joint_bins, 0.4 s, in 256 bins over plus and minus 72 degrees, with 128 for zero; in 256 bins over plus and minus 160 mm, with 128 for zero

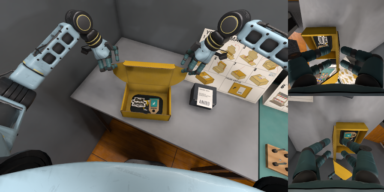R joints 82 45 -83 89 97 -75 -138, 536 -141 1044, 6 35 -94, -100 0 -6, 26, tips 19 -21 131, 19 21 131, -19 21 131, -19 -21 131. L joints 53 40 -44 88 76 -93 -146, 537 185 1021, 5 -35 -94, 100 0 6, 19, tips 19 17 109, 19 -18 109, -19 -18 109, -19 18 109. Torso joints 784. Base. Head 6 59. Camera 121 7 1468, 51 5 -86, 10 -99 0

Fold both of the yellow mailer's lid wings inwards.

124 123 127 124 126 131 127 25 128 133 128 128 124 128 128 124 128 128 132 128 126 125 126 125 125 132 128 17 128 128 128 128 132 128 128 132 128 128 124 128 128 128 128 128 128 128
